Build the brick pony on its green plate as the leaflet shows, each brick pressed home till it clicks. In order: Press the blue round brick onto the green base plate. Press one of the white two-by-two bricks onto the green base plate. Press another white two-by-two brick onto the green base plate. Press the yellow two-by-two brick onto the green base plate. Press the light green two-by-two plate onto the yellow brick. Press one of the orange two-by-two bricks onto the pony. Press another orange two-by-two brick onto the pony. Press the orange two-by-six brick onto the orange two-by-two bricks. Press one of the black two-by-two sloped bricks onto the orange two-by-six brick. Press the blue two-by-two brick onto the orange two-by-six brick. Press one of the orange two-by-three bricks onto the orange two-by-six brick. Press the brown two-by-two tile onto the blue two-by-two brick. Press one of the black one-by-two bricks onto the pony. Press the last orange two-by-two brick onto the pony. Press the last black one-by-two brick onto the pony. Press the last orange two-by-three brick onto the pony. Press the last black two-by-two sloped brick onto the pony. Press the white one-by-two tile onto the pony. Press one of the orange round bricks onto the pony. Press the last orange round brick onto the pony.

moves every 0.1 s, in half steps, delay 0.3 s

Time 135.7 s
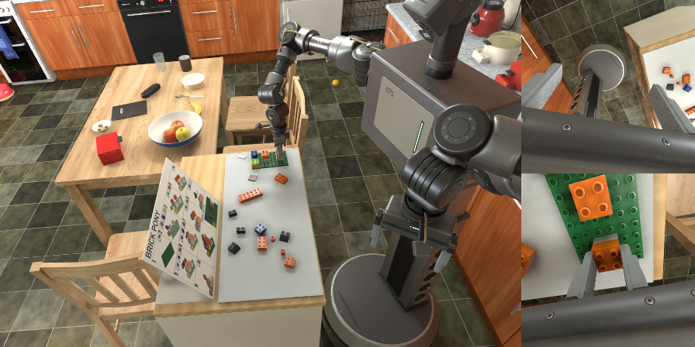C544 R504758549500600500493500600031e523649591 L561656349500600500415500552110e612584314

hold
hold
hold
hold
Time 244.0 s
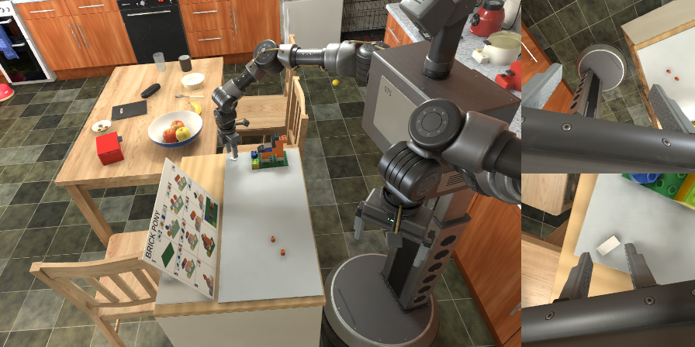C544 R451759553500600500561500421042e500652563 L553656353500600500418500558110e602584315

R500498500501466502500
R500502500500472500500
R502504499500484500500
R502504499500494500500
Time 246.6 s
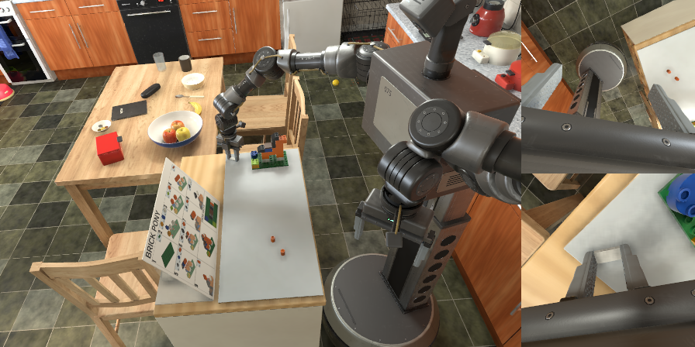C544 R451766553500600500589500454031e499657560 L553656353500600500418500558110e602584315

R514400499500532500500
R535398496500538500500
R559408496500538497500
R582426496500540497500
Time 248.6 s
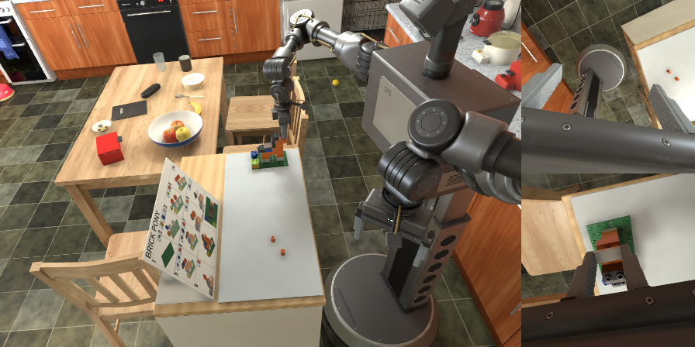C544 R509732549500600500507500400031e535641599 L553656353500600500418500558110e602584315

hold
R500502500
R500506500
R500508500
R500506500
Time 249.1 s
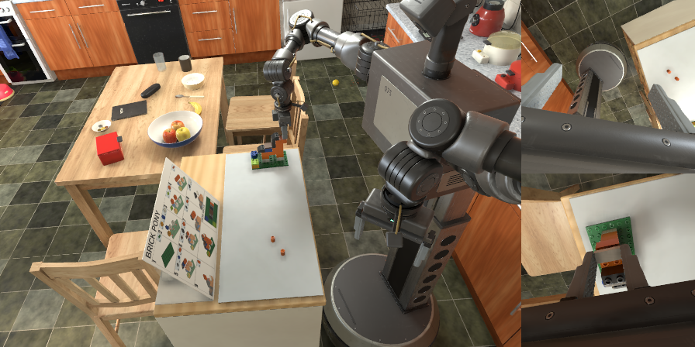C544 R510733549500600500507500400031e534642599 L553656353500600500418500558110e602584315

R500508500
R500512500
R500512500
R500510500
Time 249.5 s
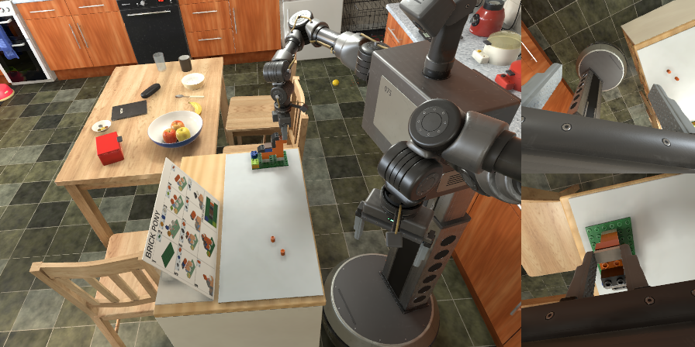C544 R510735549500600500507500400031e534642598 L553656353500600500418500558110e602584315

hold
hold
hold
R500506500
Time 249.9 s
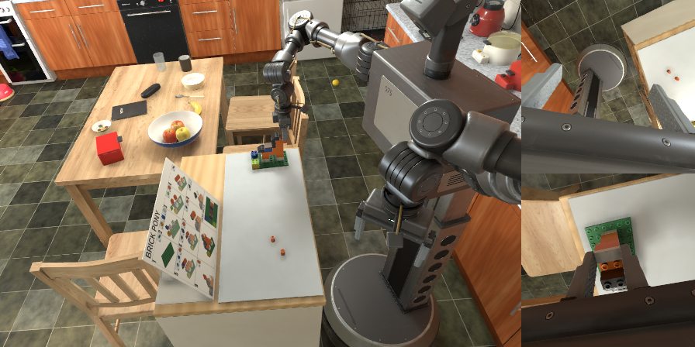C544 R510736549500600500507500400031e534642598 L553656353500600500418500558110e602584315

R500502500500500500510
hold
hold
R500498500
hold
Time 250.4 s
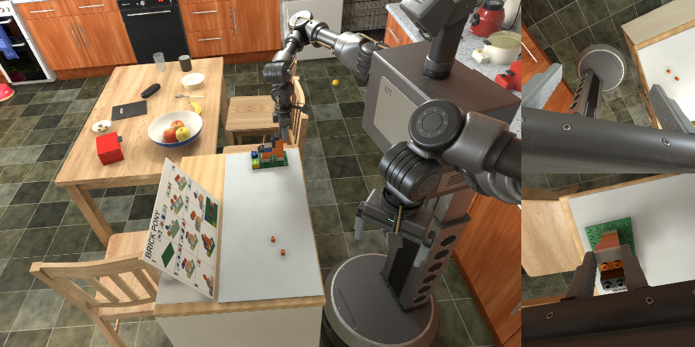C544 R510736549500600500507500400038e534642598 L553656353500600500418500558110e602584315

hold
hold
hold
R499476498500496500500
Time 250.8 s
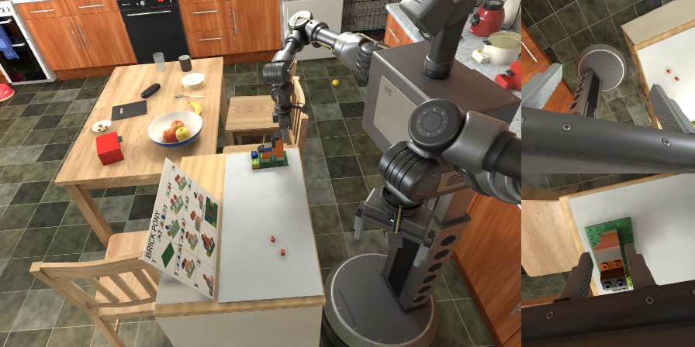C544 R510736549500600500507500400041e534642598 L553656353500600500418500558110e602584315

R500454493500490500500
R498446474500482500500
R494454452500474500485e454474472 Le501500502
R487478422502468499500
R481502402502464499500e397480422
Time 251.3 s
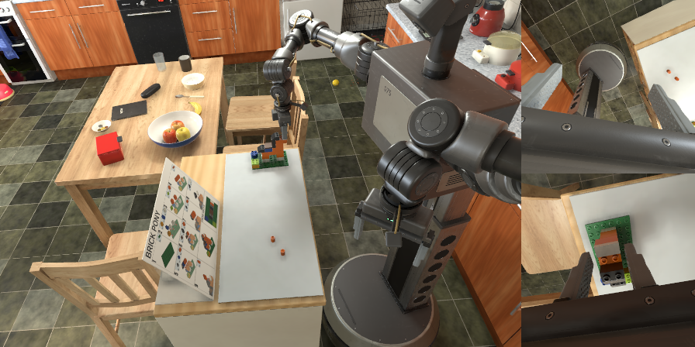C544 R509733549500600500509500400041e534641599 L553656353500600500418500558110e602584315

R481520392499462498500e392484403
R483528390499460498500e398490394
R484530389500458500500
R486532388500458500500
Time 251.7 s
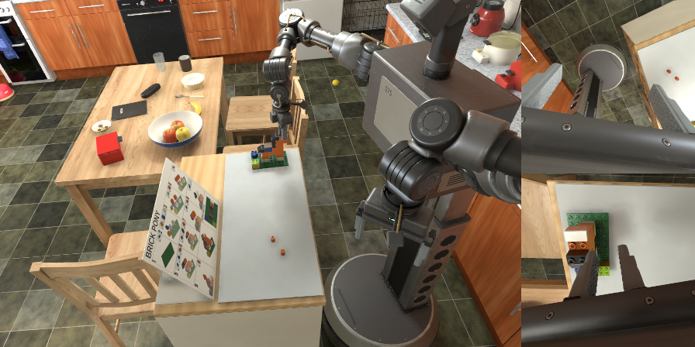C544 R508726537500600500528501404026e520637588 L553656353500600500418500558110e602584315

R483530388498460501500
R482532389498460501500
R483532390500460500500
R482532389500458500500e461522384
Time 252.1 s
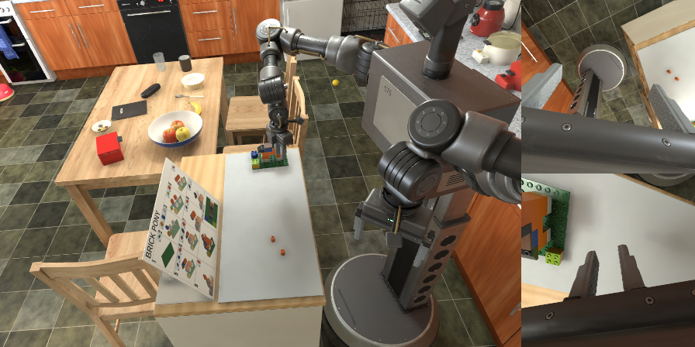C544 R504732511500600501557501418026e500637565 L553656353500600500418500558110e602584315

R483530390500458500500e471520387
R483530388498458501500e479520388
R484530389498460501500e487520392
R483530390498460501500e495526394
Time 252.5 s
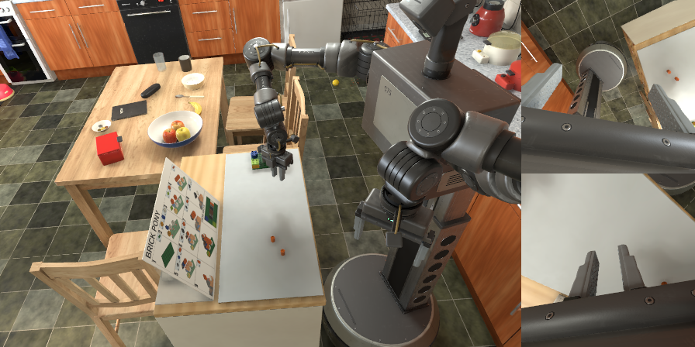C544 R500739489500600501578500438026e490642541 L553656353500600500418500558110e602584315

R483532390500460500500e502532396
R484534392500460500500e508528394
R484536399500462500500
R486536411498466501500
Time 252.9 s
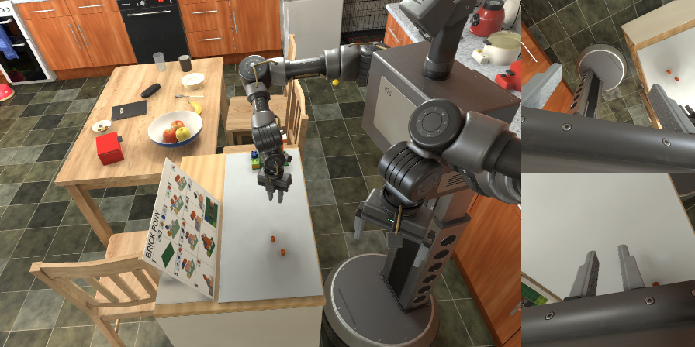C544 R497745466500600501593500463026e487647518 L553656353500600500418500558110e602584315

R490536433498472501500
R493536458498480501500
R496530481498488501500
R499522496500494500500
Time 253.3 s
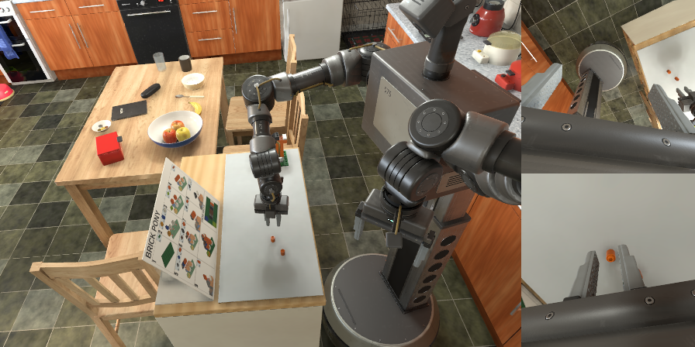C544 R493753445500600501599500490026e490653497 L553656353500600500418500558110e602584315

hold
R498502501
hold
hold
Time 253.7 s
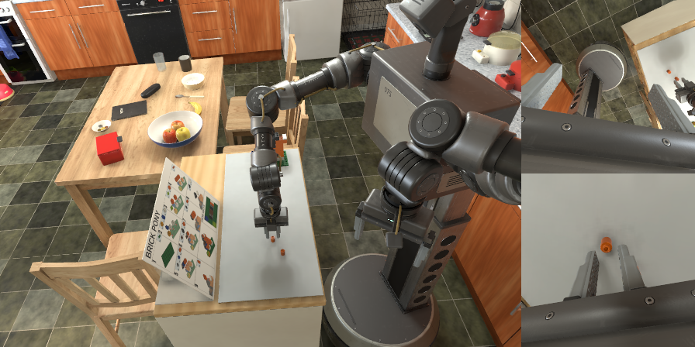C544 R493759439500600500600500500026e492657490 L553656353500600500418500558110e602584315

hold
R500508500
R498518501
R500524500
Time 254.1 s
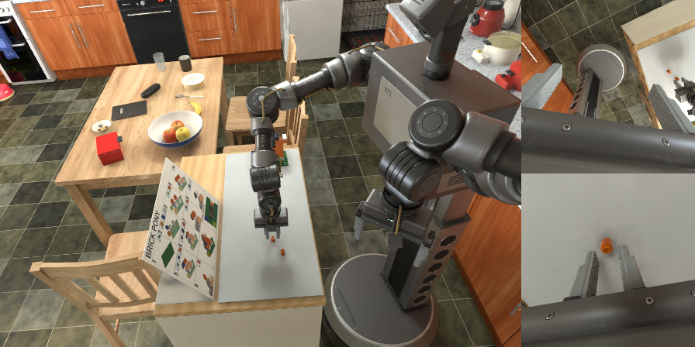C544 R492759439500600501600500500026e492657490 L553656353500600500418500558110e602584315

R500522500
R500514500
R500508500
hold
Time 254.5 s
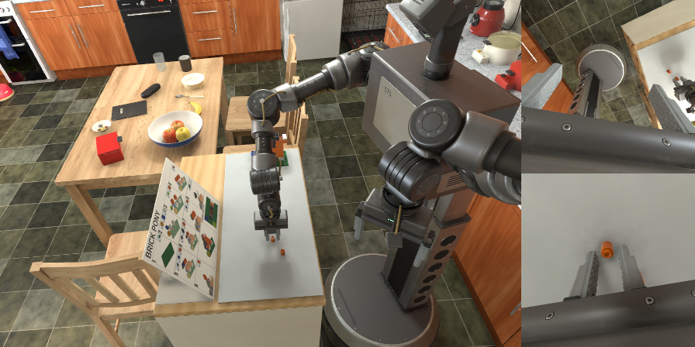C544 R492763439500600501600500500026e493659489 L553656353500600500418500558110e602584315

hold
R500500500498500501474
hold
hold
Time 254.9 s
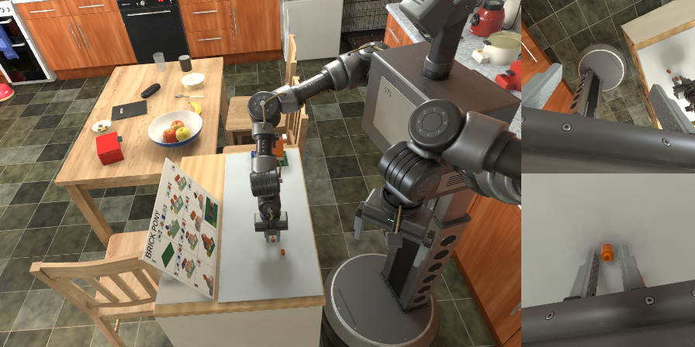C544 R492764439500600501600500500026e493661489 L553656353500600500418500558110e602584315

hold
hold
hold
R502480506500494500500
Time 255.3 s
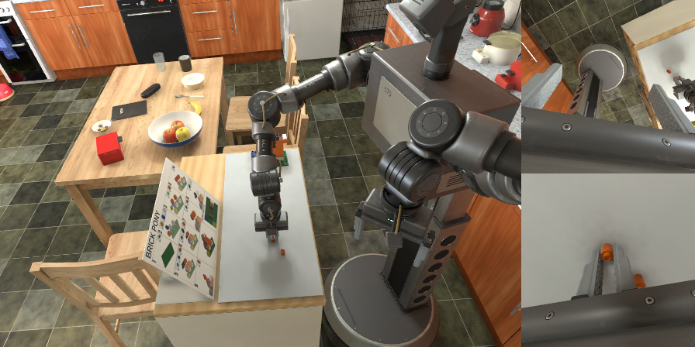C544 R492764439500600500600500500015e493661489 L553656353500600500418500558110e602584315

R502458516500486500500
R504446542500476500500
R510448567502468499500e478448561
R512454586502462499500e479446576
R511460592502460499500e484452582
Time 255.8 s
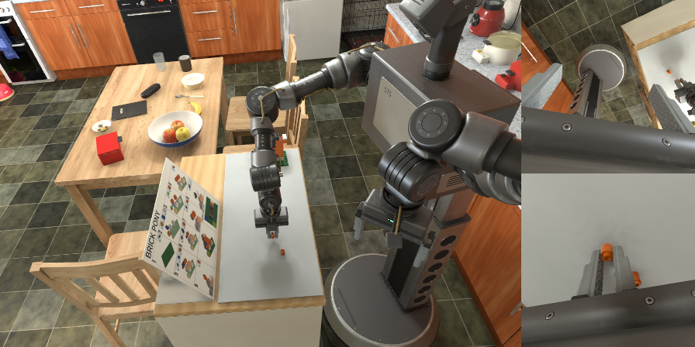C544 R492759441499600500600501507015e492658491 L553656353500600500418500558110e602584315

R512464596500460500500e489458588
R514466595500460500500e493456588
R515468596502460499500
R512466596502460499500
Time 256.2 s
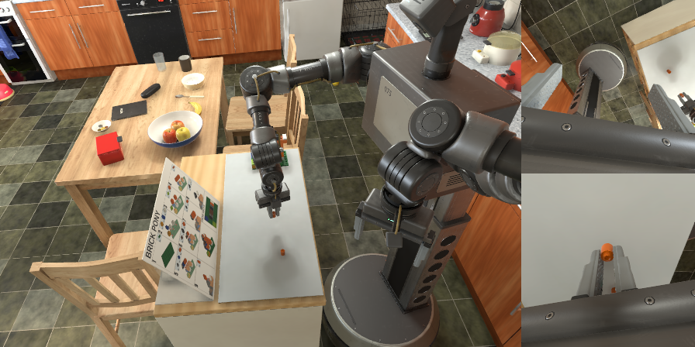C544 R495750458499600500594501533015e488648506 L553656353500600500418500558110e602584315

R512464596502460499500
R513466598500460500500
R513466598500460500500
R514466595502460499500e530486607
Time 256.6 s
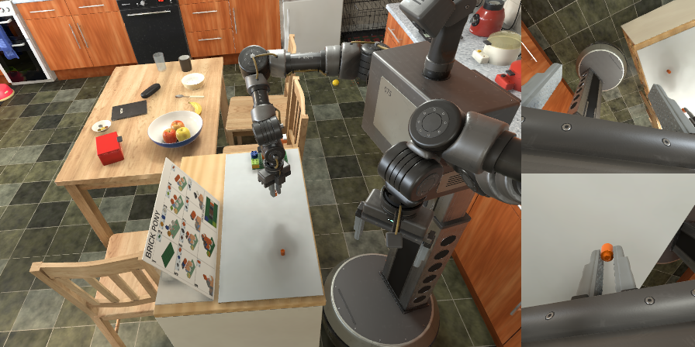C544 R497743478499600500581501559015e487639525 L553656353500600500418500558110e602584315

R514466595502460499500
R514466595502460499500
R512466596500460500500
R515466596500460500500
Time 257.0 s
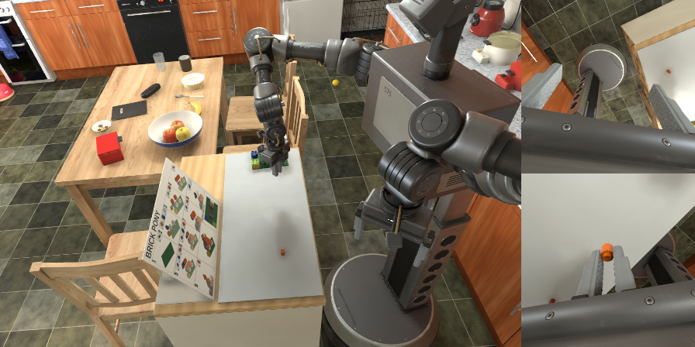C544 R500736498500600500561500579015e492634546 L553656353500600500418500558110e602584315

R514466595500460500500
R512466596502460499500e575484594
R512468596502460499500
R512470593500460500500
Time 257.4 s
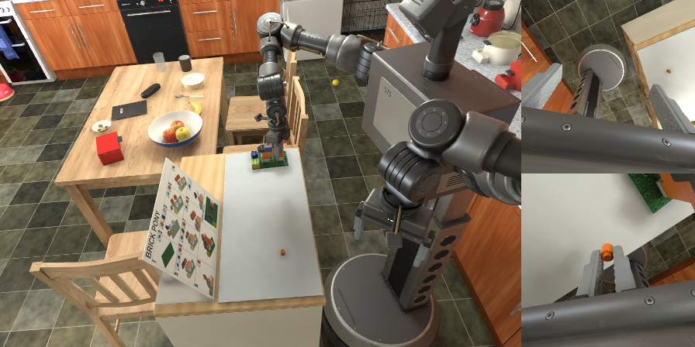C544 R503728517499600499536501593015e503631568 L553656353500600500418500558110e603584315

R514482585500464500500
R511492574503470500500
R507510552503478500500
R503526530503484500500
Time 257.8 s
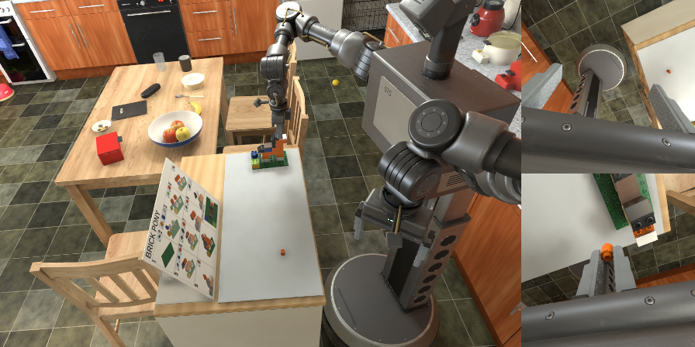C544 R505722537500600499509501600015e521630588 L553656353500600500418500558110e602584315

R500528513500490500500
R500520503500496500500
hold
hold
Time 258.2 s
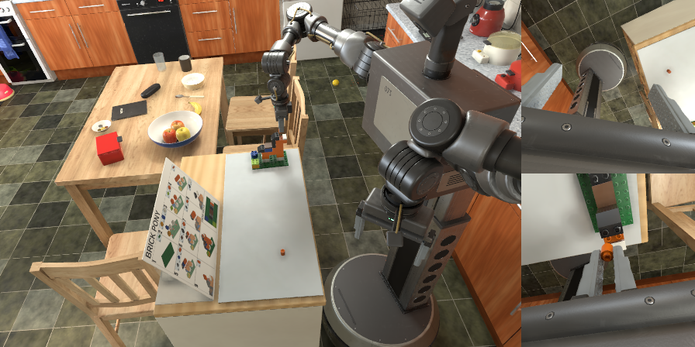C544 R507725547500600500494500600015e531634596 L553656353500600500418500558110e602584315

R500500500
hold
hold
R503504500
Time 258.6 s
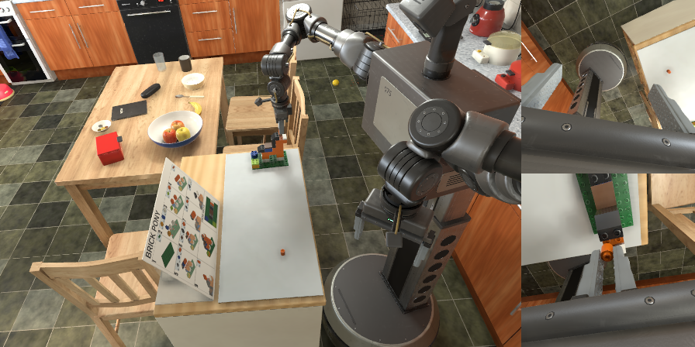C544 R507727547500600500493500600015e531635596 L553656353500600500418500558110e602584315

R504510499
R504518499
R501522502
R498520501
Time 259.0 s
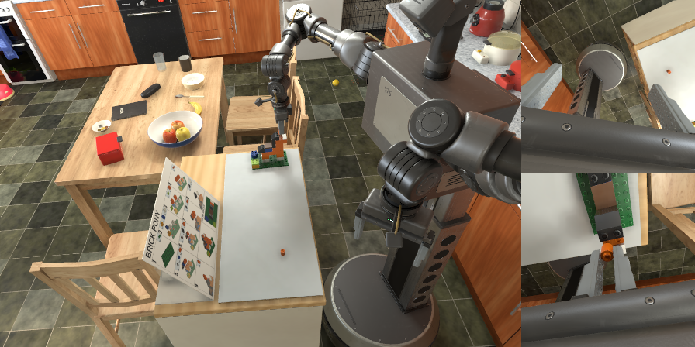C544 R507727547500600500493500600015e531635596 L553656353500600500418500558110e602584315

R497514500
R499508498
R500506500
R500506500
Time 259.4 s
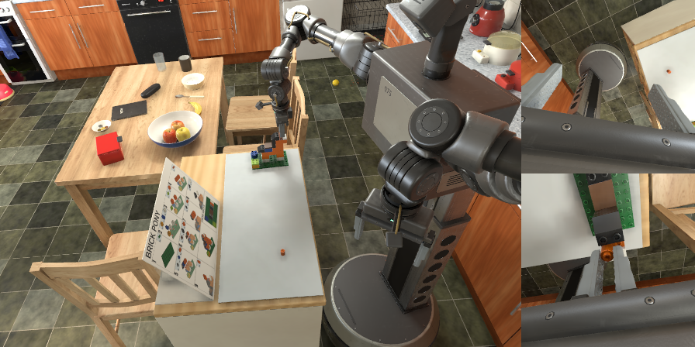C544 R507731547500600500493500600015e530636596 L553656353500600500418500558110e602584315

R500506500
R500510500
R500512500
R500510500
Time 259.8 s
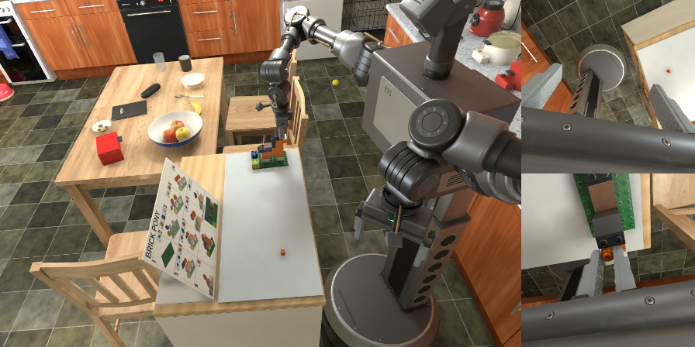C544 R507733547500600500493500600015e530637596 L553656353500600500418500558110e602584315

R500508500
hold
hold
hold
